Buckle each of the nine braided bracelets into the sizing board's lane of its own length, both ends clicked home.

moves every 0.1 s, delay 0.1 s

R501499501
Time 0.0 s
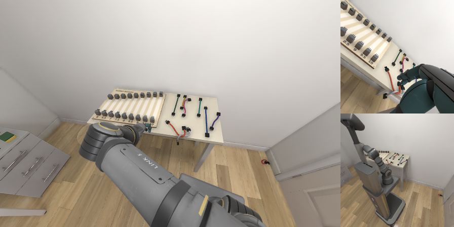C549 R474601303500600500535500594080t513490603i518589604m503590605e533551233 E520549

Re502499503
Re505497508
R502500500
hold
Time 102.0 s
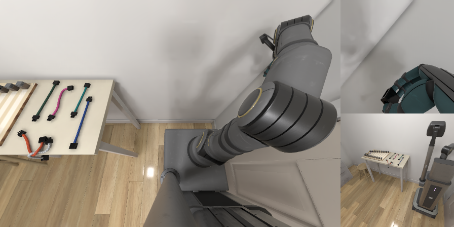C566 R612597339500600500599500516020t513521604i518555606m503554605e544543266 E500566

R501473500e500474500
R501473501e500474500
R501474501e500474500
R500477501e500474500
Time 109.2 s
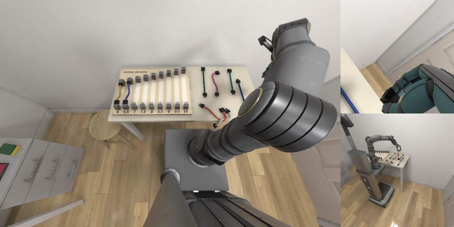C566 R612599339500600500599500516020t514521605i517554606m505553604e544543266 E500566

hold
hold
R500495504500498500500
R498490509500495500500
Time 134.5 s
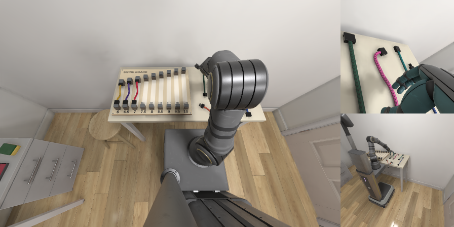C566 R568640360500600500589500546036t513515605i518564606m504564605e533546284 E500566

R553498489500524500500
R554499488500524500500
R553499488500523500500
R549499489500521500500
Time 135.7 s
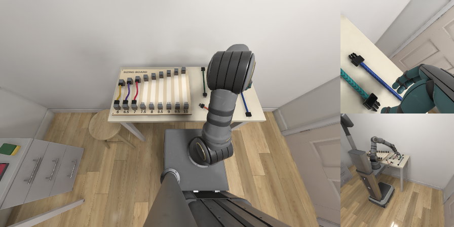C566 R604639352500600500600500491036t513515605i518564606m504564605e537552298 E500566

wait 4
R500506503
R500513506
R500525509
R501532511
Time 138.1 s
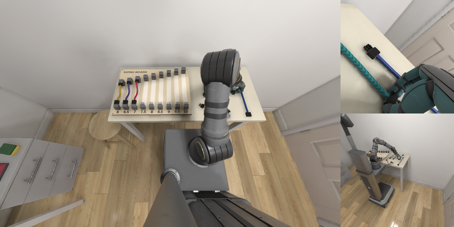C566 R604652356500600500600500491021t512521604i518554606m504556605e536559307 E500566

Rm500494498
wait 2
R501496501500498500500
R501491502500495500500
R502484504500489500500
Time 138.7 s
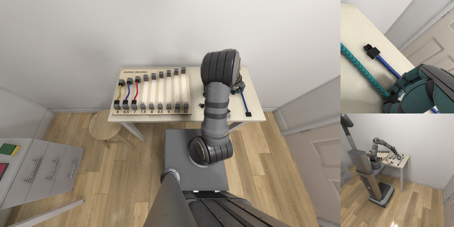C566 R604652356500600500600500492021t512521605i518554606m504556605e536559307 E500566

R502479505500484500500
R503474506500480500500
R502473507500478500500
R502472509500476500500
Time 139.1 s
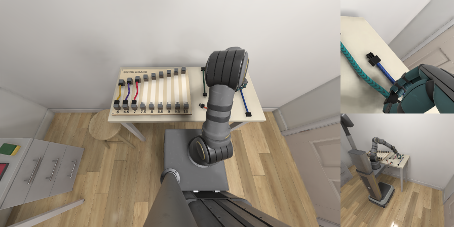C566 R604646357500600500600500508021t512521605i518554606m504556605e538555302 E500566

R502473509500476500500
R501473510500476501500
R501473510500476501500
R500473511500476500500
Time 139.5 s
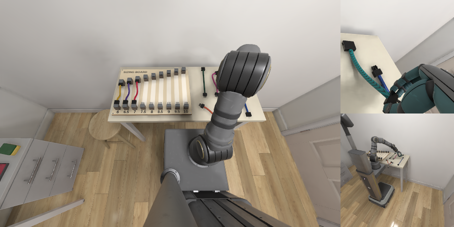C566 R605637360500600500595500532021t512521605i518554606m504556605e542549293 E500566

R499473511500475500500
R498473511500475500500
R497473511500475500500
R496473511500476500500
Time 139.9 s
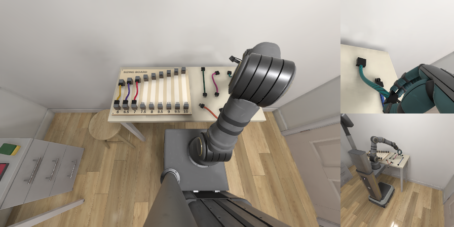C566 R604627364500600500580500561021t512521605i518554606m504556605e547547287 E500566

R495473512500476500500
R494474512500476500500t503520494
R493475512500475500500
R492475512500475500500
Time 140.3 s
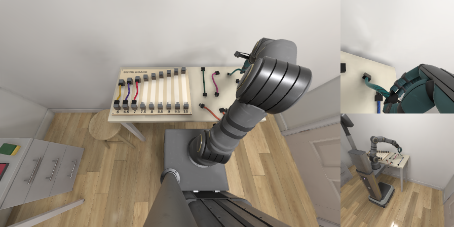C566 R603619367500600500562500578021t512521605i518554606m504556605e549546283 E500566

R491475512500475500500
R490475512500475501500
R488476511500475501500
R487477511500476501500
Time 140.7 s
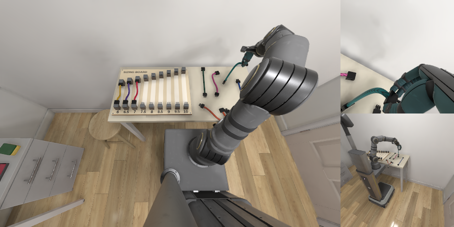C566 R600609372500600500534500594021t513521605i518554606m504555605e551546283 E500566

R484478510500476500500
R482478510501476500500
R481479509501475500500
R479480508500475500500
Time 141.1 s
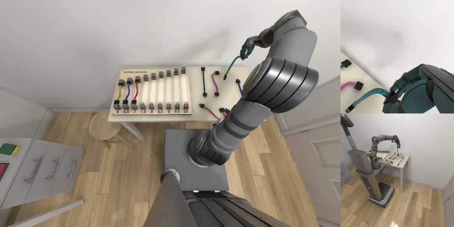C566 R595602375500600500506500600021t513521605i518554606m504555605e553547284 E500566

R477482507500476500500
R474483505500476501500
R472485504500476501500
R469486503500476501500
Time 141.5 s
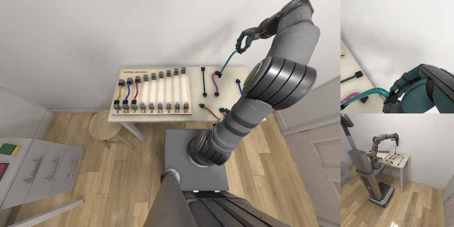C566 R587595378500600500477500597021t513521605i518554606m504555605e555548287 E500566

R468488501500476500500
R465491499500476500500
R463492497500476500500
R461495494500476500500
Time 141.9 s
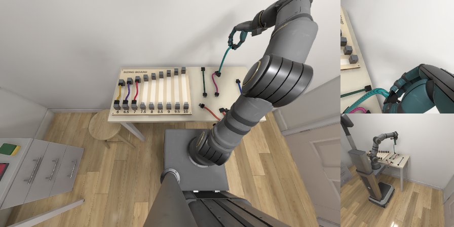C566 R576591378500600500450500587021t513521605i518554606m504555605e555549288 E500566

R460496492500476501500
R458499490500476501500
R457500489500475501500
R456502487500475500500
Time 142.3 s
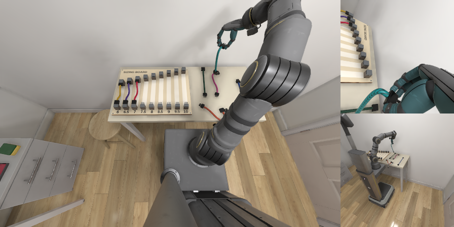C566 R562589376500600500428500569021t513521605i518554606m504555605e554548288 E500566

R456504485500476500500
R457506483500476500500
R457508482499476500500
R457509481499476500500
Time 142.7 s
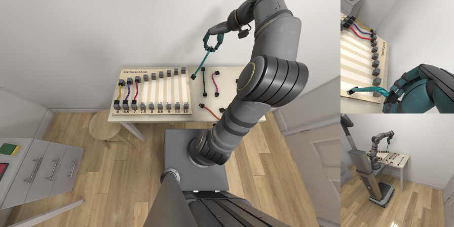C566 R549590372500600500413500549021t513521605i518554606m504555605e551547287 E500566

R458510481500476500500
R458511480500476501500
R460511480500476501500
R461512480500475501500
